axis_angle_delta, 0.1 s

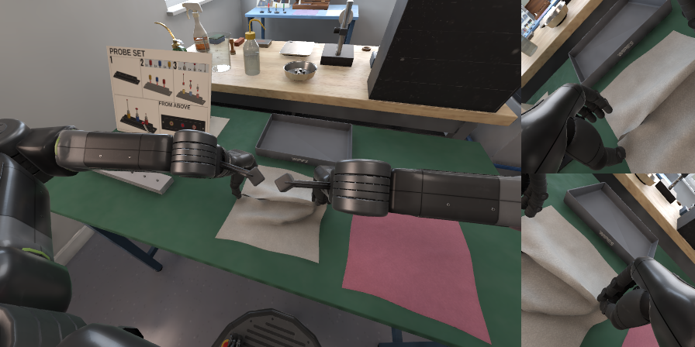R 428 -15 883, 1 0 -100, 98 17 1, 0, tips 14 43 122, 22 51 126, 4 53 123, -12 47 121, -28 49 110. L 426 175 882, 1 0 -100, -99 14 -1, 54, tips 15 -13 125, 21 -82 126, 4 -82 126, -13 -81 122, -28 -84 109. Base. Camera 133 26 1295, 62 22 -75, 29 -96 -4

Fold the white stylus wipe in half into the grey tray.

right position: 0.0 0.0 0.0; thumb: 0.5 2.6 -1.3; index: -0.3 -2.2 -1.0; middle: 0.1 -0.4 -0.2; ring: 0.0 0.0 0.0; little: 0.0 0.0 0.0
left position: 0.0 0.0 0.0; gripper: 6.0; thumb: 0.0 0.3 0.0; index: 0.0 -0.3 0.0; middle: 0.0 -0.3 0.0; ring: 0.0 -0.4 0.0; little: 0.0 -0.3 -0.1
base: 0.0 0.0 0.0
